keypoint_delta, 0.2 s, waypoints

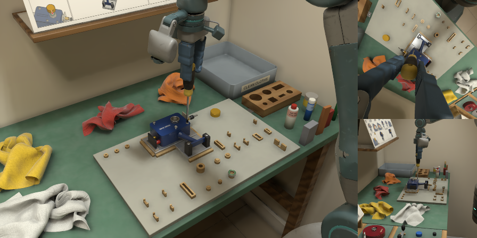R 24 440 777, -4 100 1, -55 -1 -83, 32. Base. Camera 695, 0 60 80, 100 0 0

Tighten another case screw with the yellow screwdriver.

R500497501496500492506500506 B500500500
